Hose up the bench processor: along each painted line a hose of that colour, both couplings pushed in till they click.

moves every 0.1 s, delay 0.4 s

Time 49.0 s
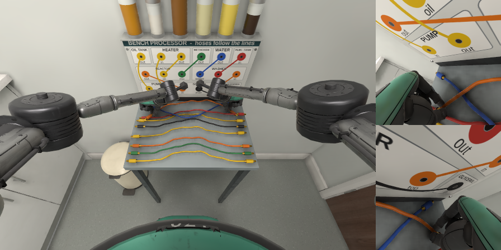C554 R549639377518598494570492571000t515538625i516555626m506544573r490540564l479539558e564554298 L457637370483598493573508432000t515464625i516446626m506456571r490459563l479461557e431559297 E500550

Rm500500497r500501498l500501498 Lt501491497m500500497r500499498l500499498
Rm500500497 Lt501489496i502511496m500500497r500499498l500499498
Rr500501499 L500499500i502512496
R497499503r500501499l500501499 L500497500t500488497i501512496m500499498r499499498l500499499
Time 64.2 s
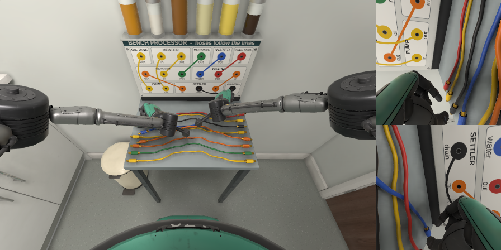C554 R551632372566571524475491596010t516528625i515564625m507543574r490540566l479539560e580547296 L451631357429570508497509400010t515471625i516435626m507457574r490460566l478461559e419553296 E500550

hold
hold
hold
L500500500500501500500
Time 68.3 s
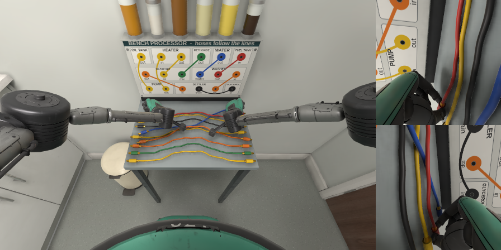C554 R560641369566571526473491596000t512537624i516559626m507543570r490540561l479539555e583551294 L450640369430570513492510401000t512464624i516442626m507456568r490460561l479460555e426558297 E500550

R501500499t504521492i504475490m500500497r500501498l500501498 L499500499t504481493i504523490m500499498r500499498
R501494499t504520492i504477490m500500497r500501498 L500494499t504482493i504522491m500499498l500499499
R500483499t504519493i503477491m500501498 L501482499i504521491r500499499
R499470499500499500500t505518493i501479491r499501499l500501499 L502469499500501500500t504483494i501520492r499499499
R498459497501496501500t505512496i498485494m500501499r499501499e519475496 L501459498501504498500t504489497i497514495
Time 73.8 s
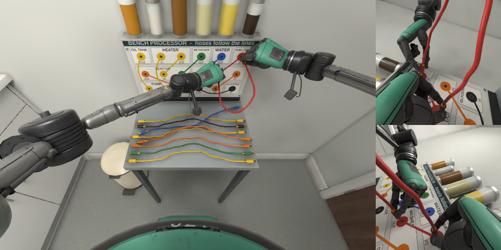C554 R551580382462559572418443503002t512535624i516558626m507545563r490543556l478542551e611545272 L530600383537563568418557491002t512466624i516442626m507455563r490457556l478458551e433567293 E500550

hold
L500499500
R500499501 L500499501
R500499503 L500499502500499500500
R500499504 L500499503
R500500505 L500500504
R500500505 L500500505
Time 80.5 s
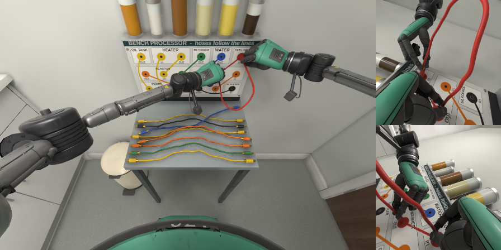C554 R551580383462558572418443503000t516538624i516554626m506544568r490540561l479539555e611546273 L530600385538564567419557491000t516462625i516446626m506456568r490460560l479459554e434567294 E500550

R502505521 L493504518
R502505519t503533484m500501499r499501499l500501499
Lm500500499r499499499
hold
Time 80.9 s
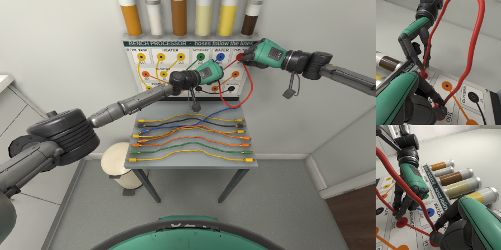C553 R551580385461558571418443502000t516537624i517553626m506544565r490541558l479540552e608547277 L530600388538564566418557492000t516462625i517446626m506456564r490459558l479459552e436567296 E500550

Rr500501499l500501499
R502503512t502529486i506469483r500501500l500501500 L494504514t502468484i505533482m500500501r500500501l500500501
R501502504t501515494i503485493m500499504r500500503l501499502 L498502505t500483492i502517492m500501505r500500503l501501503
R501501501t499498499i499504498m500498507r500498508l501498505 L500502501t499502498i499496498m500501509r500502508l501502507
Rt498492500i498511499m500501508r500499506l501498507 L500502501t499508500i499490499m500499508r500502505l500502505
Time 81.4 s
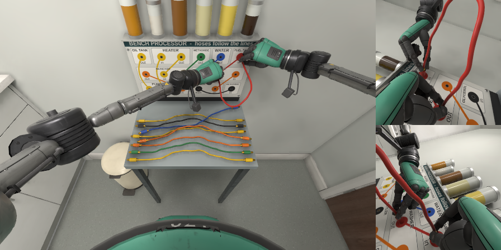C553 R551580386461558571418443502000t517537624i517553626m506545563r490542557l478541551e608547278 L530600387538564566418557492000t516462625i517446626m506455563r490457556l478458551e436567296 E500550

R500501500t497491501i496511500m500500506 Lt499510500i499489499m500500506r500501503
Rt498491501i497510500m500500502r500500502l500499504 Li498490500m500501503r500500502l500500502
Rt499497500i498504500m500500502r500500502l500500502 Lt500503500m500501501
R500499500i499500500m500500502 Li499500500m500500501r500500502
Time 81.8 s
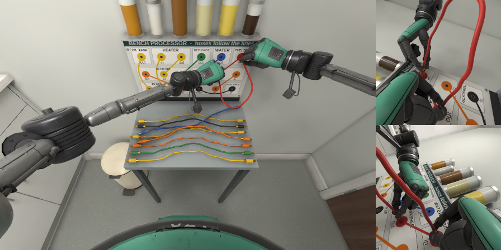C554 R551580383462559571418443503000t517536623i518556625m506543568r490541561l479540554e610546273 L530600384537564567418557491000t516463624i516443625m506456569r490459561l479460556e433566294 E500550

R506496495t500502500i500498500r500500502 L495494495500499500500i500502500r500500502l501500501
R516489485499501500500i500498500r500499501 L484487486t500499500
R525485475499502499500 L473482476500497501500
R528485469499503499500 L467483467499495501500l500500501
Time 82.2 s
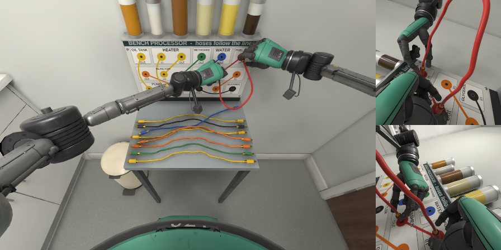C554 R551580383462559572418443503012t515528624i515566625m506544573r490541565l479539559e610546273 L530600385537564567418557490012t515472624i515433625m506456574r490459564l478461558e433566294 E500550

R525490468499505498500 L464488463497492502500e454454499
R520497471498508497500 L462495464496489502500e461458495
R513504475497509496500 L461500466496486503500e467466491
R508509478497510496500 L461504466495484504500
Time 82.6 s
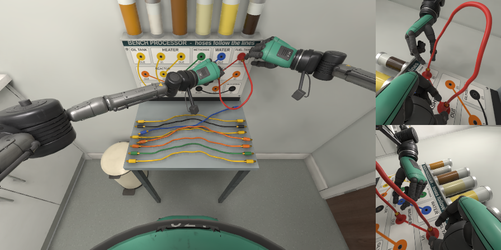C554 R558577377464560572418443506010t515529624i515565625m506544574r490540566l479539560e617542263 L523595378534564569418556488010t515471624i515435625m507456574r490459565l479461559e418555294 E500550

R503511478497511496500 L461506466495483505500
R501512478497512496500 L461508466495482505500
R501512479497512496500 L462508466495482505500e481495487
R501512479496512495500 L463508466495482505500e483497487
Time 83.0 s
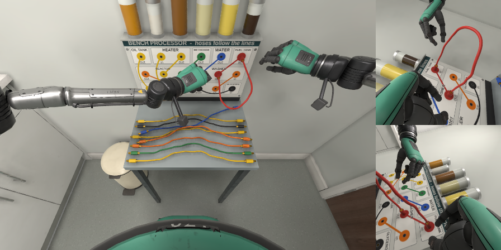C554 R566577365476563574417448518010t515529624i515565625m506544574r490540566l479539560e623538250 L505594363519569570421552469010t515471624i515435625m507456574r490459566l478461560e403542291 E500550

R500513480496512496500 L464507468496482505500e486500488
R500511482497511496500 L465507470496483505500e488502488
R500516483497511496500 L466509472495483505500e490504490
R500513487497511495500 L468509475495482504500e494504493
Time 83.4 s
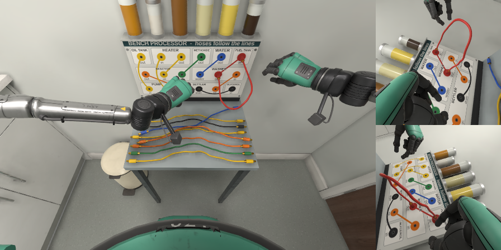C554 R567581357490567574418453532010t515529624i515565625m506544574r490540566l479539560e625535242 L491597351500574568427546450010t515471624i515435625m507456574r490459566l478461560e395540286 E500550

R500517489497512496500 L471511479495482505500
R500518494497512496500 L475511485496482505500
R499521498496512496500e497514509 L479512490496482505500
R498522503496512495500e496518515 L482513494495482505500
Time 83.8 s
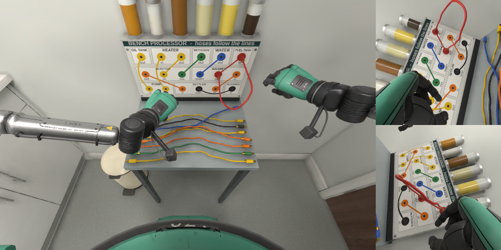C554 R568588349508571570422461549010t515529624i515565625m506544574r490540566l479539560e626534238 L475601338478577560440538429010t515471624i515435625m507456574r490459566l478461560e391541281 E500550

R499524506496512495500 L484514499495482505500
R499522510497512495500 L487514502495482504500
R498525511497512496500 L489515504496482504500
R498526513497512495500 L491515506496482505500e521511514
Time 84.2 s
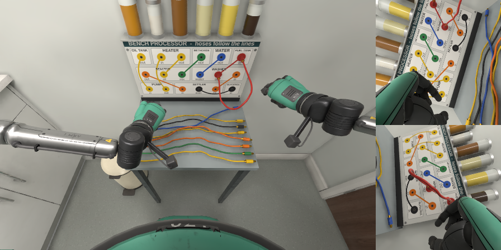C554 R568596348524574563430468563010t515529624i515565625m506544574r490540566l479539560e625538242 L465605332460579547457530415010t515471624i515435625m507456574r490459566l478461560e393545283 E500550

R498526514497512495500 L491516508496482505500e522511513
R498526515497512495500 L492516509496482504500e522511511
R497526515497512496500 L491516509495482504500
R495526516497512496500 L492516510495482504500
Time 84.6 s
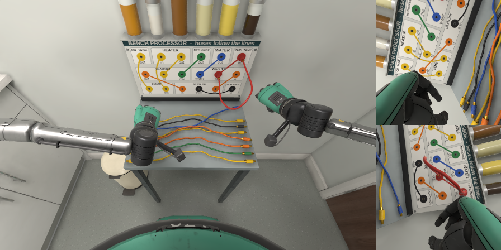C554 R568604352536574556438474574010t515529624i515565625m506544574r490540566l479539560e621547251 L460611333448579533476523406010t515471624i515435625m507456574r490459566l478461560e400549287 E500550

R493526519497512495500 L492518511496483504500
R490526524497512495500 L493519513496483504500
R486526528497511496500 L494520514496484504500
R481524531497510497500 L496520515496486504500
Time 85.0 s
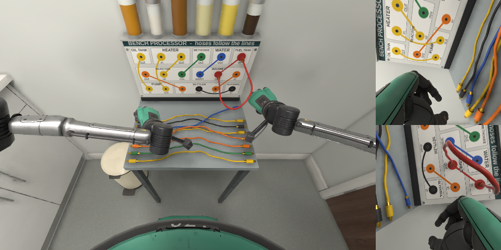C554 R568616358551574544452482586010t515529624i515565625m506544574r490540566l479539560e614557261 L455618336436576510502515401010t515471624i515435625m507456574r490459566l478461560e408554291 E500550

R477521532498508497500 L498520515497488503500
R475519533499507497500 L499519516498489503500
R478515529499505497500 L500516514499492502500
R487508517499503499500 L500509508499496501500
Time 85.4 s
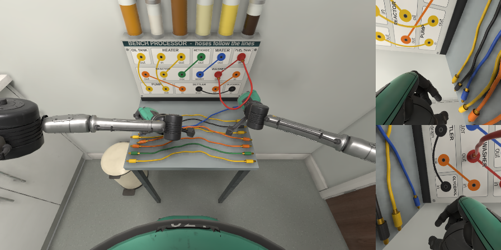C554 R564626367561572533464488592010t515529624i515565625m506544574r490540566l479539560e599567273 L453625340432573493522511403010t515471624i515435625m507456574r490459566l478461560e418560293 E500550

R496501506500501500500
hold
L501499499
hold
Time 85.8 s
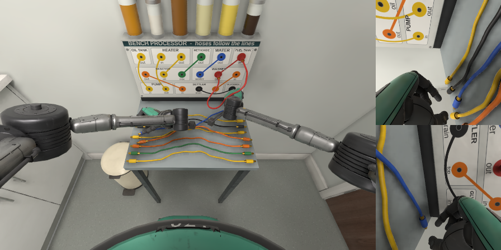C554 R556633379566570525472492596010t515529624i515565625m506544574r490540566l479539560e582572282 L453632345431570481535509407010t515471624i515435625m507456574r490459566l478461560e427564293 E500550

hold
R500506503501503500500 L499507502500498499500
R499511505501507500500 L498513502501496499500
R499514504 L498515502
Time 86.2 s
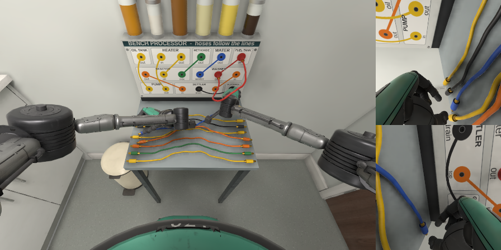C554 R556633380566571525472492596010t515529624i515565625m506544574r490540566l479539560e582572283 L453632346431570481535509407010t515471624i515435625m507456574r490459566l478461560e427564294 E500550

R499512502 L499513501
R501510500 L500510500500500500500e505502501
R500508499 L500508499
R500508499 L500507500
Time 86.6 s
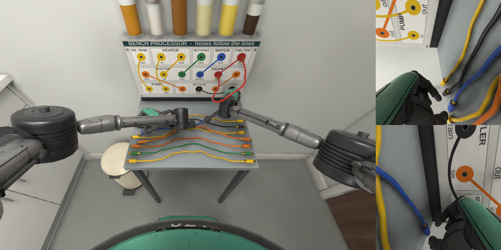C554 R556636381568571522478491597010t515529624i515565625m506544574r490540566l479539560e577574284 L452636346433571479538509408010t515471624i515435625m507456574r490459566l478461560e429566293 E500550

R499508500 L500507500
Rt503499500
Rt506499501 Lt504501501i500501501
R502505500t507499501 Lt506502501
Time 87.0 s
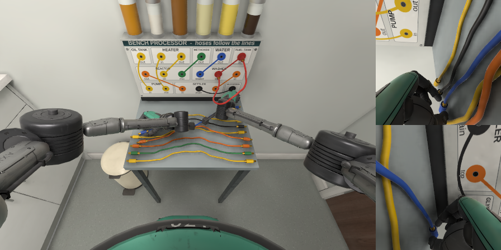C554 R556640381568570522478491597009t513530624i515565625m506544574r490540566l479539560e575574284 L452639346433571479538509408010t514471624i515435625m507456574r490459566l478461560e431567293 E500550

Rt508499501 Lt507502501
Rt509499501 L498504500
Rt506504501i501496501 Lt505497501i501506500
Rt505504500 Lt504496501
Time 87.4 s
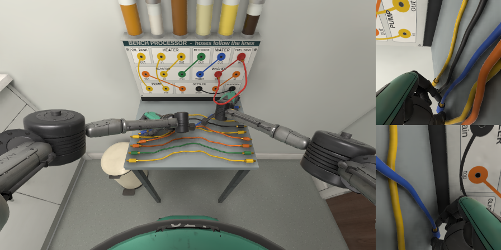C554 R555640381568570522478491597009t510530624i515565625m506544574r490540566l479539560e574575285 L453640347433571479538509408008t511470624i515436625m507456574r490459566l478461560e431567293 E500550

Rt505505500i501494500 Li501507500
Rt504506500i501491499 Lt504494500i501509499
Ri501491499 Lt504493500i501510499
Rt504505500i501491499 Lt504493500i502510499
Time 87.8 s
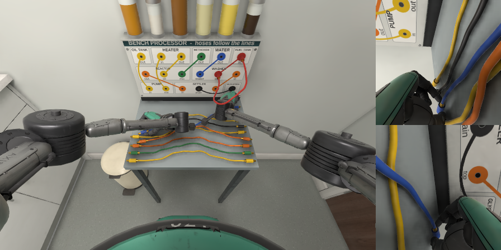C554 R555640381568570522478491597008t511531624i515564626m506544574r490540566l479539560e574575285 L452640347433571479538509408007t511469624i515437626m507456574r490459566l478461560e431567294 E500550

Ri502490499 Lt504494498i502510497
Rt504507498i502489497 Lt505486495i503519493m500500497r500500498l501500498
Rt505516495i504481493m500500497r500501498l500500498 Lt506477490i505526488r500500497
Rt506524491i505473488r500500497l501500497 Lt507473489i505526487m500500497l501500497
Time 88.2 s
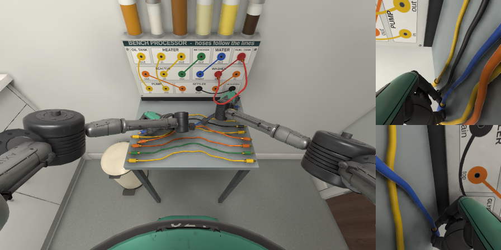C554 R555640382568570522478490597003t511534625i515561627m506544574r490540566l479539560e574575284 L452640347433571479538510408002t511465625i515441627m506456574r490459566l478461560e431567293 E500550

Rt505524490i505471486m500500497r500500497 Li505525488m500500497r500500497
Rt504524490m500500497r500500497l501501497 Lt506475490i505527487m500500497r500500497l501500498
Ri505470487m500500497r500500497 Lm500500497l500500498
Rt505523491m500500497r500500497l500500498 Lt506476490m500500497r500500497l500500498
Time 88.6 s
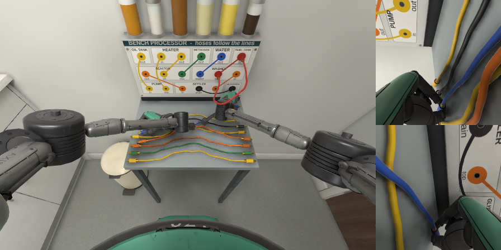C554 R555640382568570523478490597000t513537624i516560627m506544573r490540565l478539559e574575284 L452640347433571479538510408001t511465624i516443627m507456572r490459564l479461558e431567293 E500550

Rm500500497r500500497l500500498
Rt505522491i505471487m500500497l500500498 Lt506477491i505526488m500500497r500499497l500499498
R502502498t504520492i505473488m500500497r500501497l500501498 L499501498t506479492i505525489m500500497l500499498
R502495498t504519493i505474489m500500497l500501498 L500494498t505480493i504524490r500499498l500499498
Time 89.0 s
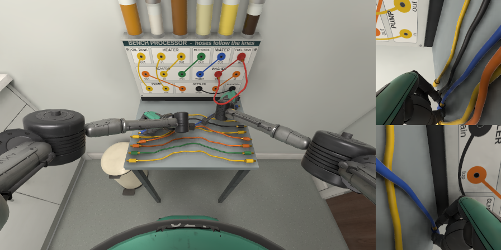C554 R555640382568570523478489597000t512538624i516560627m506544569r490540561l479540555e574575284 L452640347432571480538510408000t512464624i516442627m507456568r490460560l479460555e431567293 E500550

R502482498t504519493i504475490m500500497 L500481499t505481493i504523490m500499498r500499498l500499498
R501469496t504517494i503480492m500501498r500501499l500501499 L502469500t505484495i503519493m500499498
R502469483501499500500t503511497i502486495m500501498l500501499 L502469496500501499500t505490497i500513495r500499499l500499499
R503476468502498499500t504510497i502487496r500501499 L502477491501503499500t505492498i500511496r499499499
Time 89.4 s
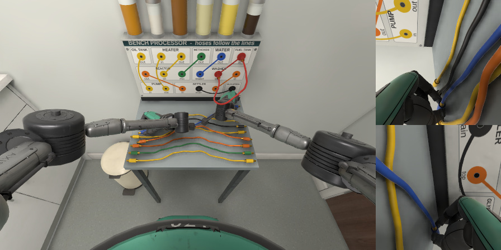C554 R555640381568570522478490597000t512537624i516559627m507544565r490541558l479541553e576575284 L452640346433571479538509408000t512464624i516442626m507456565r490459558l478460553e430567293 E500550

R505486454502497499500t504513496i503485495r499501499e538496477 L501485488501505499500t505490497
R507490447502496499500t504515495i503484494e539495473 L501490487501506499500t503490497i501510497r500499500
R508494443503496499500t503517494i503483493r500501499e538494470 L500493487501506499500t502489497m500500501
R507494442503496498500t503519494i502481493e534494470 L501494486502507499500
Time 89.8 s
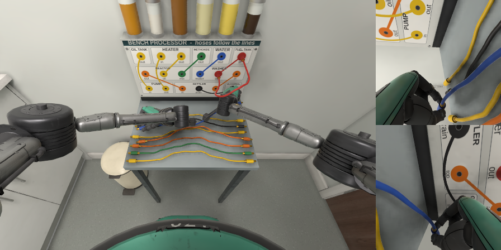C554 R556630377567570523477490597001t512535625i516558626m507545563r490542557l478542551e585572280 L453629345433572480537509408002t513466624i516443626m507455563r490458556l478458551e425562294 E500550

R506493443504495498500t503520493i502480492r500501500e531492470 L501491486502508499500
R505491445504494498500i503480492e529490470 L501489486502509498500
R503487455506491498500i504479492e526487473 L503485488503512497500e482487498
R501482468507489498500 L505480491504515497500
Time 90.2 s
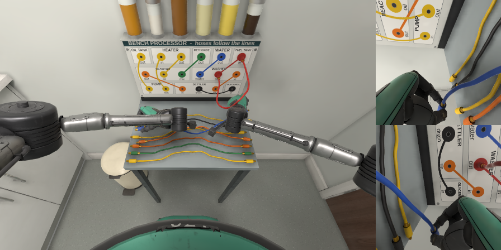C554 R558626356567568530471486595001t513535624i517558626m507545562r490543556l478542551e600570269 L453626341433573487529510405002t514466624i516442627m507455563r490457556l478458551e419561293 E500550

R500478482509488498500 L506476494504517497500t501490497
R498476490509487498500 L507475496504518496500
R495475495509487499500 L508474497504518496500
R493474497509486500500t505514496i500485495 L510474497505518496500
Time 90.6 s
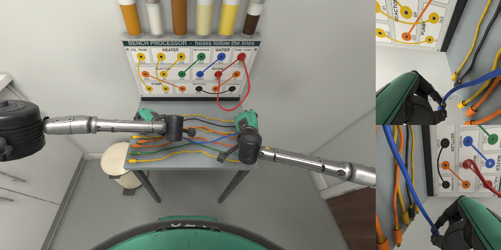C554 R559621337564564542461480590001t512535624i516558626m507545562r490543556l478542551e611565258 L454621336434575501515514402002t514466624i516442627m507455563r490457556l478458551e411556292 E500550

R492473498509486500500t505512496i499487495 L512475498505518496500
R491472499509486501500t505511497i499488496 L514475498505519496500e483483492
R490471499508486501500t504510497i501489496m500500501 L516475498504519496500e485482493
R490470500508486502500t503512497 L518476498504519496500
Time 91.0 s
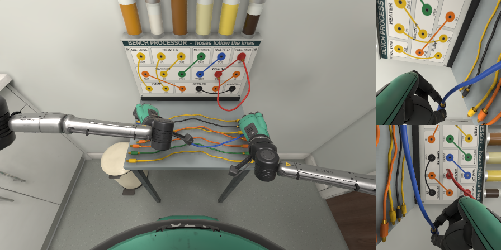C554 R558611333556557560446471579000t511536624i519557627m507545562r490543556l478542551e617558252 L458610335441578521491519402002t513466624i516442627m507455563r490457556l478458551e402549289 E500550

R491470500507486502500t502511497 L520476499505518496500
R492469501507486502500 L520476500505518496500
R493470501506486502500t501512496i501488496 L521477500505519496500
R493470501505486503500t501511497i501489497 L521477500505519496500
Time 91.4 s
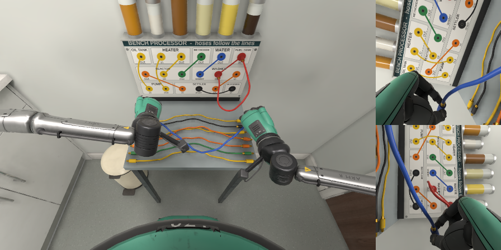C554 R553597333540548578431461560002t514535625i516558627m507545563r490543556l478542551e621551247 L465599335455579542465528411002t513466624i516442627m507455563r490457556l478458551e396543286 E500550

R494471501505486503500 L521478500505519496500t501488497i502513496e490487491
R495472502504486503500 L521479501505519496500t501489497i502512496
R496475502503486502500r500500501 L522482501504519496500t501490497i502511496
R495477502503486502500 L521484501504519495500t502488497i502512496
